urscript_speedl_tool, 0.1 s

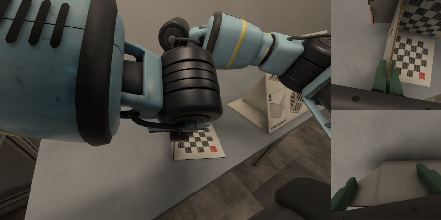R 24 283 368, 0 100 0, 97 0 25, 110. L 20 262 236, -2 86 51, 100 -1 6, 2. Base. Camera 376, 0 65 76, 100 0 0

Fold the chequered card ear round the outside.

speedl(in_tool([-0.033, 0.020, 0.002, 0.02, -0.02, -0.43]), a=5) # right
rq_move(0) # right
speedl(in_tool([0.000, 0.000, 0.000, 0.00, 0.00, 0.00]), a=5) # left
rq_move(255) # left
set_base([0.000, 0.000, 0.00])
